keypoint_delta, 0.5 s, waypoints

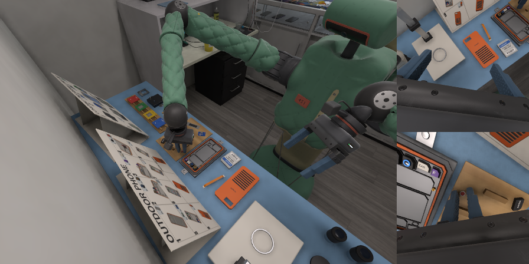R -98 641 458, -1 100 0, -99 -1 14, 16. L 251 416 264, -65 73 -19, 6 30 95, 110. Base. Camera 1483, -3 75 66, 100 4 0

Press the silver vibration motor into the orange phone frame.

R500502500496500501504500499 L500500500500500500500500500
